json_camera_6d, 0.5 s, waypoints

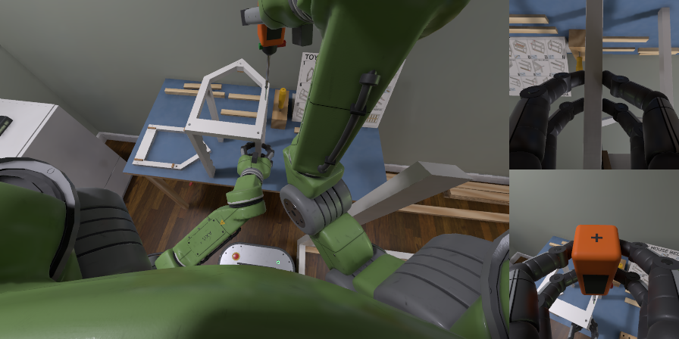R 28 -267 313, -20 -59 78, 97 -23 8, 34, tips 19 -22 144, 18 28 147, -18 26 146, -18 -24 144. L 12 -61 662, 12 -53 84, -99 -14 6, 10, tips 19 12 145, 18 -14 146, -18 -13 146, -18 13 145. Base. Camera 813, 0 -44 -90
{"right": {"position": [0.028, -0.267, 0.313], "rotation": [-0.130, -0.777, -0.616, 0.971, -0.225, 0.080], "gripper": 0.034, "thumb": [0.019, -0.022, 0.144], "index": [0.018, 0.028, 0.147], "middle": [-0.018, 0.026, 0.146], "ring": [-0.018, -0.024, 0.144]}, "left": {"position": [0.012, -0.061, 0.662], "rotation": [-0.084, 0.836, 0.542, -0.989, -0.136, 0.056], "gripper": 0.010, "thumb": [0.019, 0.012, 0.145], "index": [0.018, -0.014, 0.146], "middle": [-0.018, -0.013, 0.146], "ring": [-0.018, 0.013, 0.145]}, "base": [0.000, 0.000, 0.000]}

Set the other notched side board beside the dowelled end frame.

{"right": {"position": [0.011, -0.201, 0.368], "rotation": [-0.224, -0.751, -0.621, 0.892, -0.415, 0.181], "gripper": 0.020, "thumb": [0.019, 0.013, 0.124], "index": [0.016, -0.028, 0.110], "middle": [-0.021, -0.028, 0.111], "ring": [-0.021, 0.027, 0.106]}, "left": {"position": [0.012, -0.061, 0.661], "rotation": [-0.085, 0.835, 0.544, -0.989, -0.137, 0.055], "gripper": 0.000, "thumb": [0.019, -0.024, 0.121], "index": [0.017, 0.038, 0.100], "middle": [-0.019, 0.038, 0.100], "ring": [-0.019, -0.036, 0.104]}, "base": [-0.001, -0.001, 0.000]}
